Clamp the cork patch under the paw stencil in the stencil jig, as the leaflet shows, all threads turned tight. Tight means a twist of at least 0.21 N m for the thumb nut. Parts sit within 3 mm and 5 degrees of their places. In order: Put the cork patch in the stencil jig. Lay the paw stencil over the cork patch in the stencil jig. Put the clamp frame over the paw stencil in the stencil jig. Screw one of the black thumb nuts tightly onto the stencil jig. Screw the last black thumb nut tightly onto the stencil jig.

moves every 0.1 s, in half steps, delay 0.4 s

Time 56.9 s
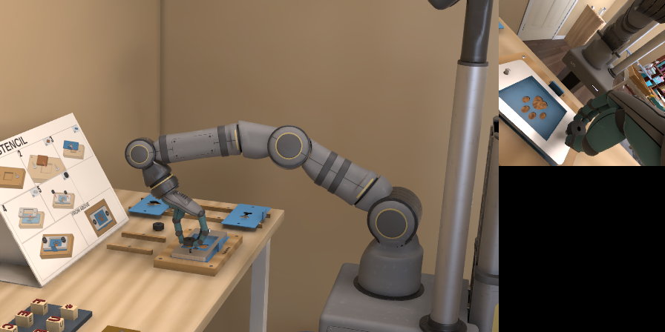C516 R472659652500600501596500472021t513523604i519556605m506556605e523605654

Rt501520494i499491497m499489496
R499502502t501522492i499489496m499488495
Rt501525491i499488496m499486495
Rt502526490m499486494
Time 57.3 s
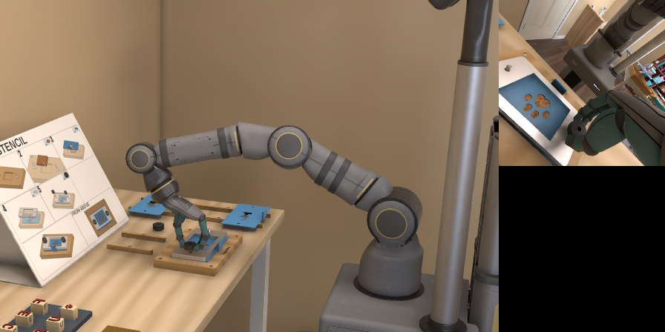C516 R472661653500600501596500472020t513523604i519556605m506557605e523605654

R499502502500504500500i499488496
R500502500500520500500
R500502500500544500500
R500502500500576500500
R500502500500600500500
R501502498500616500500
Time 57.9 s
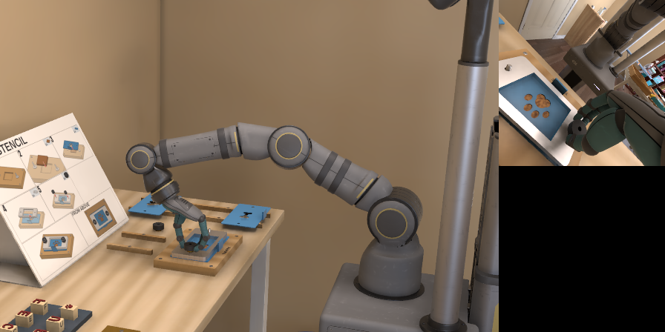C516 R472661653500600501596500471020t513524604i520555605m505556605e523605655

R501502498499622502500
R501502498499624502500
R501502498499624502500
R498502499498624499500
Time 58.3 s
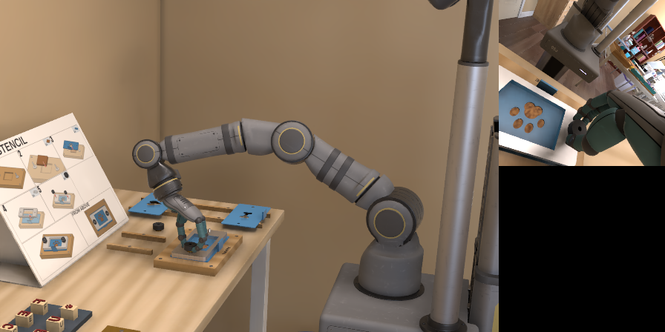C516 R472662653500600501571501430019t513523604i520555605m505556605e529600660

R498502499498624499500
R498502499500624500500
R498502499500624500500
R498502499500624500500
